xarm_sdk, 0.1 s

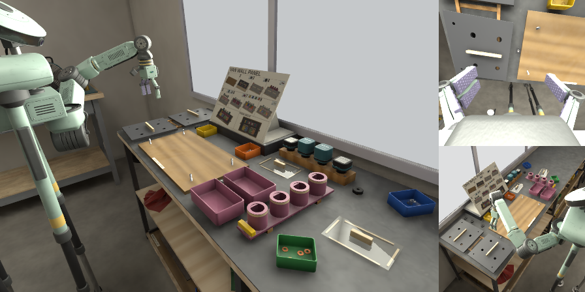R 637 131 221, 0 0 -100, 0 -100 0, 120. Base. Camera 109 -1082 514, 55 73 -42, 78 -63 -7
arm.set_servo_cartesian([636.9, 131.0, 221.2, -180.0, 0.1, 0.0])
arm.set_gripper_position(850)
base.move(0.0, 0.0, 0.0)

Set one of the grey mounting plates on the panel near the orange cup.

arm.set_servo_cartesian([635.8, 131.3, 222.0, -180.0, 0.0, 0.0])
base.move(50.3, -21.9, -2.1)
